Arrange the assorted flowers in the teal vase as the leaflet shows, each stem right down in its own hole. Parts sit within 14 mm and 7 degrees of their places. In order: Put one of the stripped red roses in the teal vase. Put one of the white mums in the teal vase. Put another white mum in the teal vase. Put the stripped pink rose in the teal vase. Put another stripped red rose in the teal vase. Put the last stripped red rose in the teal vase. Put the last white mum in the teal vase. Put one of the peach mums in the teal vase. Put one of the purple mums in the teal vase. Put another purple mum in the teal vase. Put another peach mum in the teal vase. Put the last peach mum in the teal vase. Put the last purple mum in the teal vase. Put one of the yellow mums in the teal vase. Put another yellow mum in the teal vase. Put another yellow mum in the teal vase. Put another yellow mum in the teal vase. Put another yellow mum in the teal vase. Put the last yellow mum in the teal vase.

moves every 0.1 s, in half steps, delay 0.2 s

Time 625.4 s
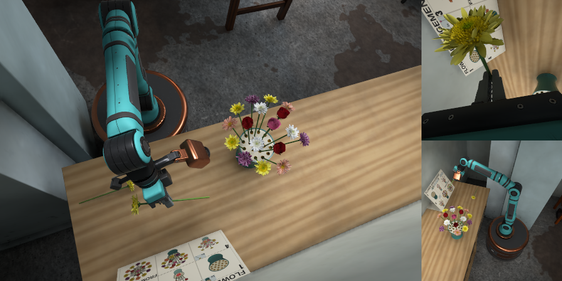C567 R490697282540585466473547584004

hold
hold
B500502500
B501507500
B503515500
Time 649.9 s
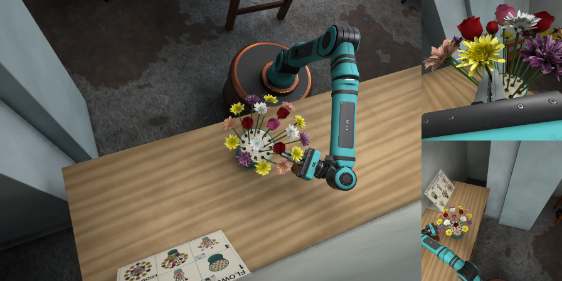C567 R589732337408502540539486591004

R501496503499500502524
hold
hold
R501498503500500500500
hold
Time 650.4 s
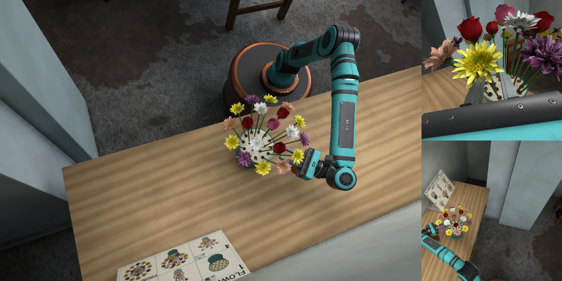C567 R589732337408501540539486591028

hold
R526502494
R553508483
R588516468497494501500
R610516457494486501500
R629490451489476505500
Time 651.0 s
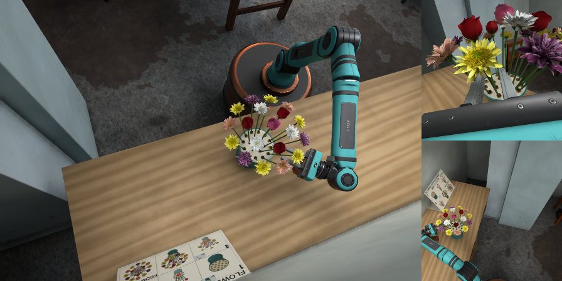C567 R592733336408501540539486591028

R639456448485466507500
R636432451483464507500
R622424458483464507500
R597434465485470507500
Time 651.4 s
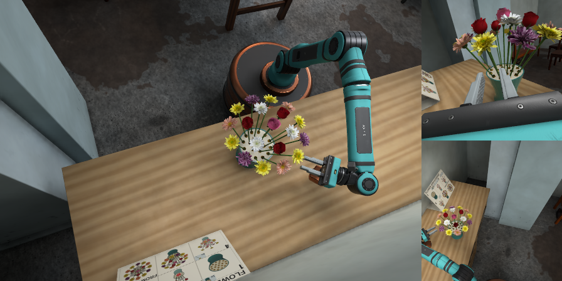C567 R612733328404501529529491595028

R571448474491478506500
R542466485495486504500
hold
hold
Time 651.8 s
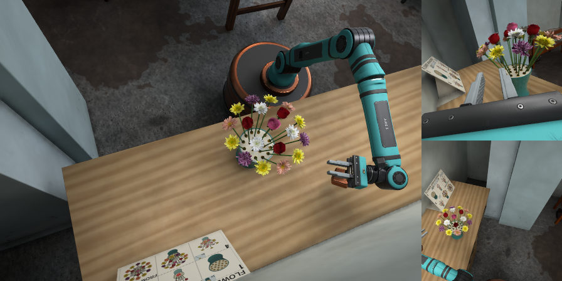C567 R629722321401499512512500599028

hold
hold
hold
hold
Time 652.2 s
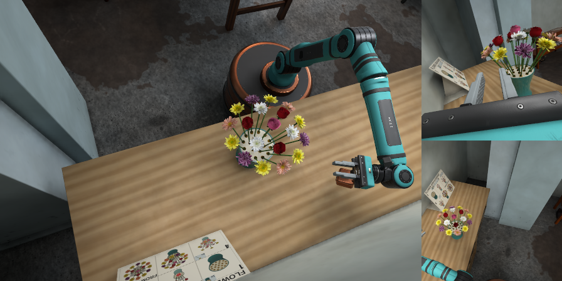C567 R631720320400499509509501600028

hold
hold
hold
hold
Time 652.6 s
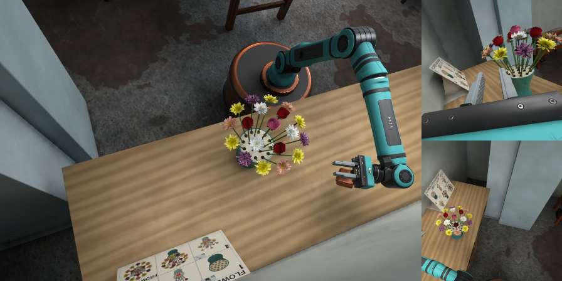C567 R631720320400499509509501600028

hold
hold
hold
hold
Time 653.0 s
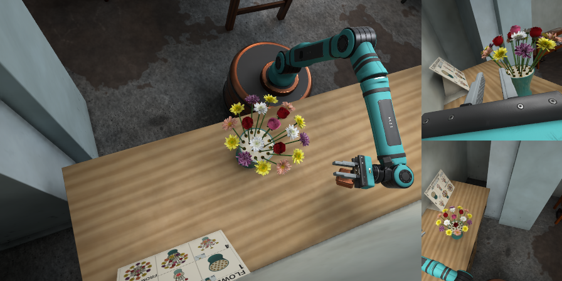C567 R631720320400499509509501600028

done
